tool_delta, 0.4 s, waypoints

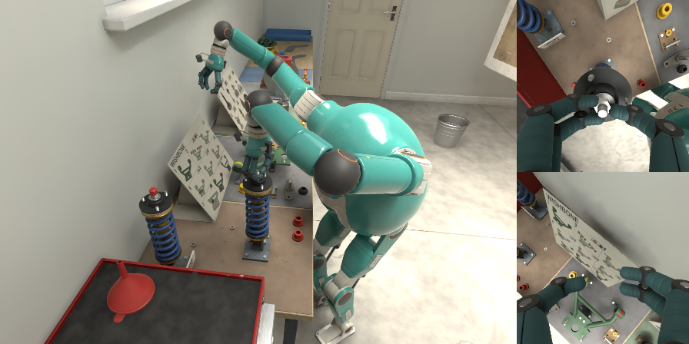R -202 486 1237, -30 93 -22, -59 0 81, 42, tips 0 -30 129, 12 29 130, -12 29 130. L 2 573 776, 0 100 -1, 61 0 80, 8, tips 0 16 130, 12 -13 132, -12 -5 129. Base. Camera 895, 0 58 81, 100 0 0

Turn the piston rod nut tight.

R501501501500500500501t500499500i500501499m500501499 L504496501500500611492t500492496i500511494m500498501 B500500500
